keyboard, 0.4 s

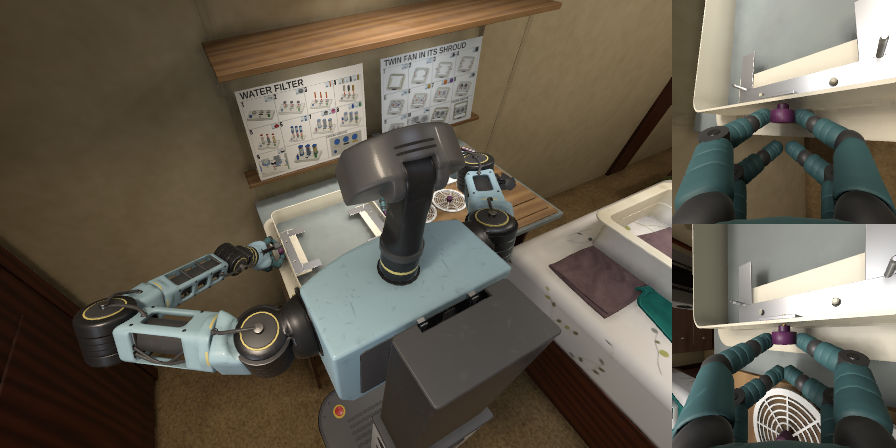R 149 782 803, -15 77 -62, -34 55 77, 19, tips 19 -17 131, 19 18 131, -19 6 127, -19 -6 127. L -243 786 639, 30 72 63, 33 54 -77, 20, tips 19 17 131, 19 -20 131, -19 -9 128, -19 9 129. Base. Camera 828, -4 72 70, 100 6 0

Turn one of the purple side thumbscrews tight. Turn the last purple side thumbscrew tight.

R> x15 thumb 0 -1 0 index 0 1 1 middle 0 2 1 ring 0 -1 1 L> d3 x15 thumb 0 -1 0 index 0 3 -1 middle 0 3 -1 ring 0 -3 -1
